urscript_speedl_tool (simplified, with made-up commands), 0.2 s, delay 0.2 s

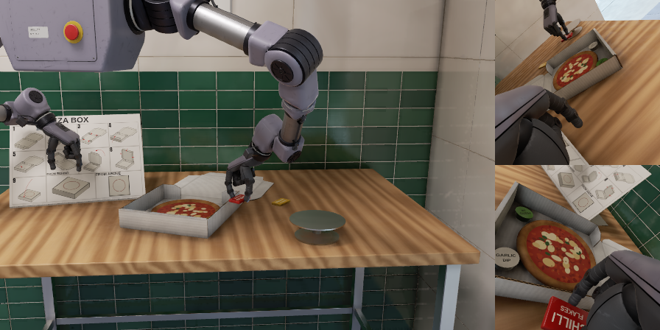R -19 418 1315, 1 100 0, -73 0 69, 19, tips 14 23 124, 22 68 125, 5 45 63, -12 43 56, -28 39 51. L -562 373 1464, 0 100 0, -100 0 10, 49, tips 14 -3 124, 24 -90 126, 5 -43 74, -11 -40 66, -27 -38 59. Base. Camera 506, 0 24 97, 100 0 0

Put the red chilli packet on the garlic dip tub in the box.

right: speedl(in_tool([0.168, 0.128, 0.000, 0.00, 0.00, -0.51]), a=5)
right: rq_move(246)
right: set_thumb([0.000, 0.000, 0.000])
right: set_index([0.000, 0.000, 0.000])
right: set_middle([0.000, 0.000, 0.000])
right: set_ring([0.000, 0.000, 0.000])
right: set_little([0.000, 0.000, 0.000])
left: speedl(in_tool([0.000, 0.000, 0.000, 0.00, 0.00, 0.00]), a=5)
left: rq_move(127)
left: set_thumb([0.000, 0.000, 0.000])
left: set_index([0.000, 0.000, 0.000])
left: set_middle([0.000, 0.000, 0.000])
left: set_ring([0.000, 0.000, 0.000])
left: set_little([0.000, 0.000, 0.000])
set_base([0.000, 0.000, 0.00])
